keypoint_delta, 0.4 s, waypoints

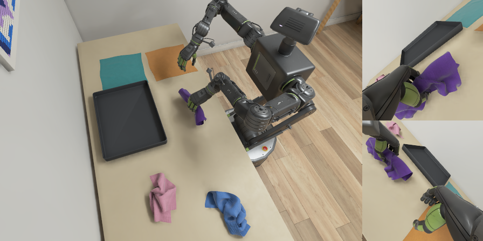R 49 946 959, 1 100 -1, -77 0 -63, 54, tips 15 13 124, 21 82 125, 4 82 125, -13 82 122, -27 84 109. L 79 997 708, -11 99 -3, 94 12 33, 14, tips 16 -33 123, 21 -63 125, 4 -62 125, -13 -59 122, -28 -60 110. Base. Camera 1835, 0 85 52, 100 0 0

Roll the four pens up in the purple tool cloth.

R500500500504500503497500497t500500500i499500500m500500500r500500500l500500500 L490495497456496483484494493t501485495i500508497m500503499r500501500l500500500 B500500500
